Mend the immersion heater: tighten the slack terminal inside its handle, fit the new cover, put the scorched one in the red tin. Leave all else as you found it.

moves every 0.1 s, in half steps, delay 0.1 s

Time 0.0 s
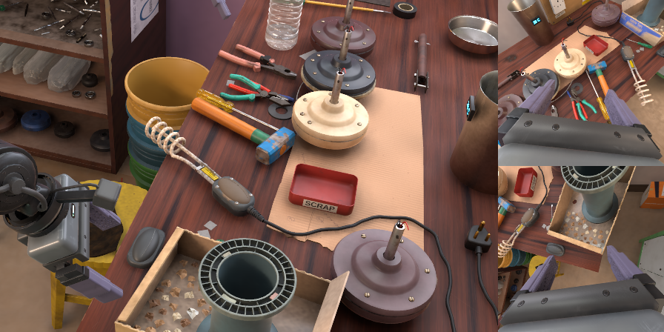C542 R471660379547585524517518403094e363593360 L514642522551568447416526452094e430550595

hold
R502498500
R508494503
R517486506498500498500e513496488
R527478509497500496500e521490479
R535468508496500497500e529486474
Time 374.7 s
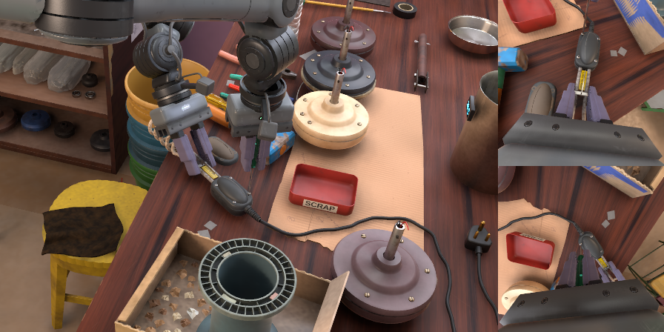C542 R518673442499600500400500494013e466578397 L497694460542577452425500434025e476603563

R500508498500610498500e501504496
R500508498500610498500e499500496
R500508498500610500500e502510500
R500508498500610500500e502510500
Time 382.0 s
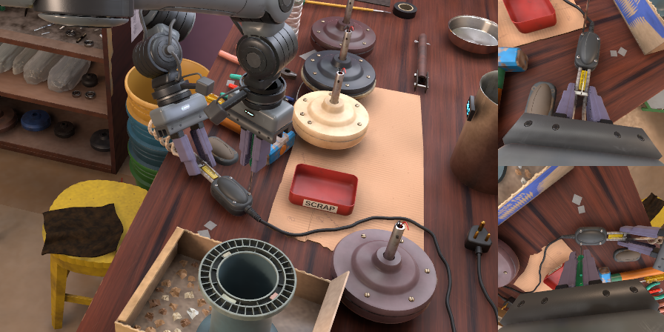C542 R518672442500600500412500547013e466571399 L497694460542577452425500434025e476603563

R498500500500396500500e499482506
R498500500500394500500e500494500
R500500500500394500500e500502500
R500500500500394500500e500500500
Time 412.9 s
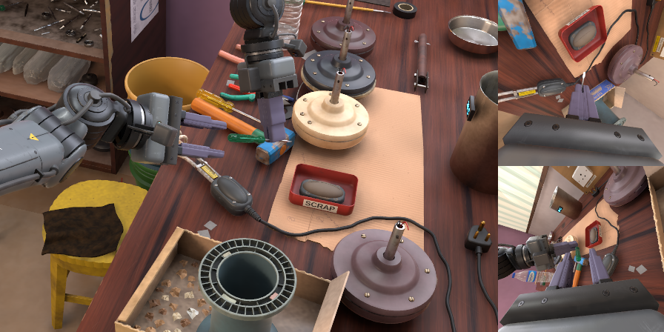C542 R504650427583545532496563423047e431589331 L526666448523585453550448431002e485599550

R516458393455506510500 L475534429538528483500
R513460395453504514500e482416484 L469540419544534484500
R514460393452504516500e492418499 L467544416547538486500
R514458391454504516500e494426503 L469544419545536488500
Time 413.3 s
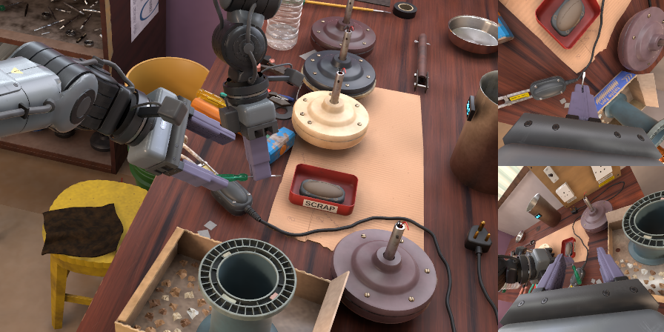C542 R506641403579560511489532406060e425571326 L519675431525594476524470408002e491597519

R512458394456502518500e495430507 L473544431539532491500
R508464410462502519500 L477548449530524496500
R508474436472502514500 L488552473516512498500
R505486463483502508500 L495554491506504499500
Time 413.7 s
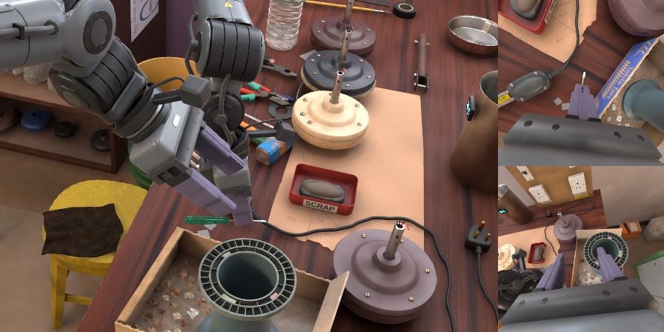C542 R508633384571570493487503401060e423560327 L515686419526596493506491401002e487598493

R502496486 L498550500
R501500496498500502500 L498538500
L500526500
L500516500
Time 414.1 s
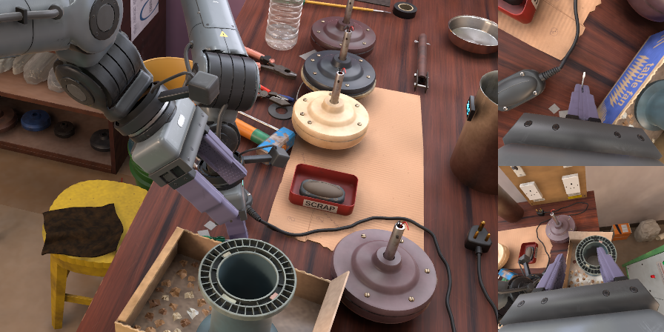C542 R508632382570571490486500401060e424559327 L514694419526596494505492400002e485602492

hold
hold
L500500500500500500520
hold
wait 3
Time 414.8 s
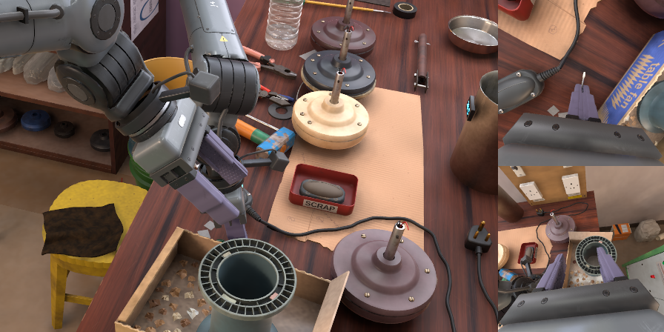C542 R508632382570571490486500401060e424559327 L514695419526596493505492400004e485603491

hold
hold
hold
L500498500
L500480500
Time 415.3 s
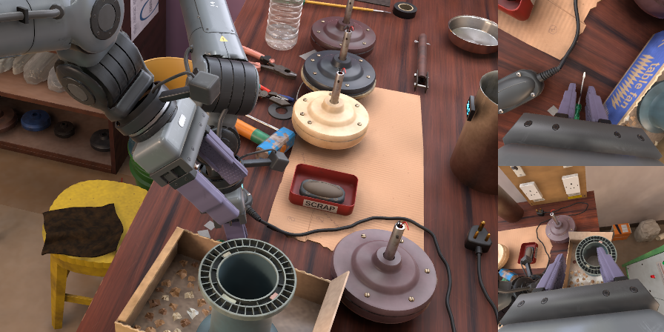C542 R508632382570571490486500401060e424559327 L514695419526596493505492400022e485603492

L502458500
L503442504500502498500
L501432506500504498538e516458518
L504424514497508494500
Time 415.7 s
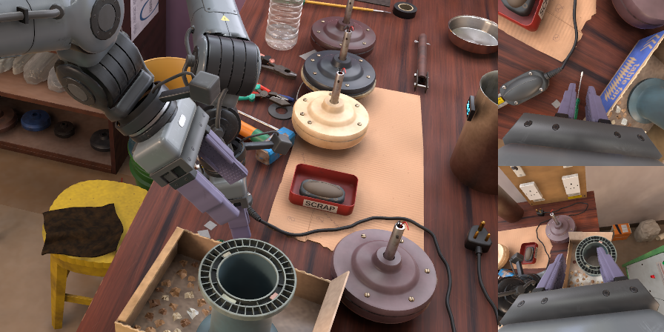C542 R508632382570571490486500401060e424559327 L515685419527596493504491400022e487599493

L509418523496514488500e522444548
L513424541495524480500e523436570
R500500502 L517436556494532472500e521444598
L519470568496538468500e511484618
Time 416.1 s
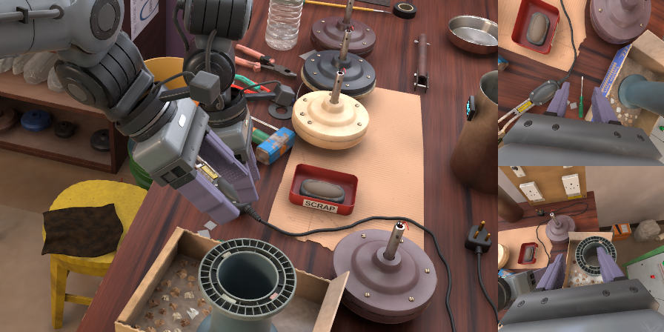C542 R508632382570571490486500401060e424558327 L517668426537592485488488401050e492586504

L519502572495540464500
L519518570497538462500
L519518566499534462500
L513516551500526470500
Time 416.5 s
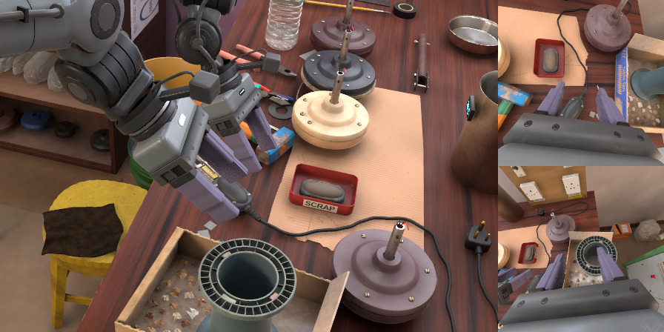C542 R508632382570571490486500401060e424558327 L522668443556577468455495411060e491585537

L508510533499516480500
L506504515499508490500
L503502504499502496500
hold
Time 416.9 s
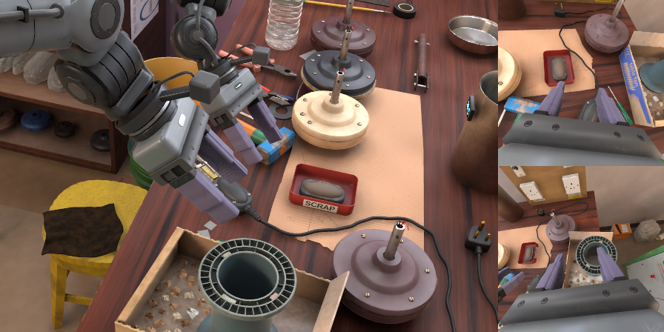C542 R508632382570571490486500401060e424558327 L523669448560571463448500415060e489585544

hold
L500500500
hold
hold
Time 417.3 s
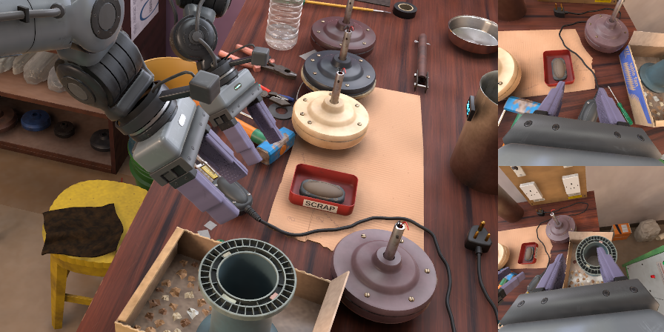C542 R508632382570571490486500401060e424558327 L523669448560571463448500414060e489586544

hold
hold
hold
hold
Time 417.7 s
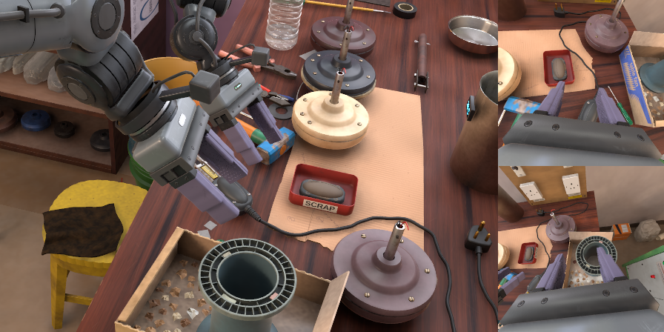C542 R508632382570571490486500401060e424558327 L523669448560571463448500414060e489586544

done
